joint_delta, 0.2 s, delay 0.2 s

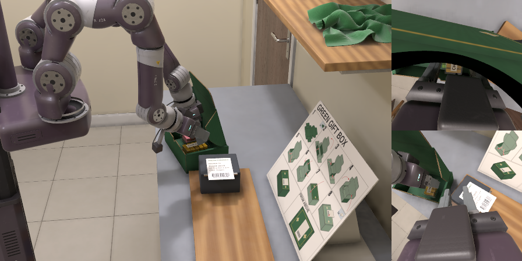R joints 23 17 57 108 -40 -53 -8, 440 -225 1044, 74 24 -62, 37 -93 8, 30. L joints -36 48 37 63 -24 21 55, 487 -85 956, 27 -1 -96, -5 -100 0, 70. Torso joints 871. Base. Camera -74 -1398 1768, 34 80 -49, 92 -40 -2

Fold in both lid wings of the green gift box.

L502572521425427473574511 B500500500
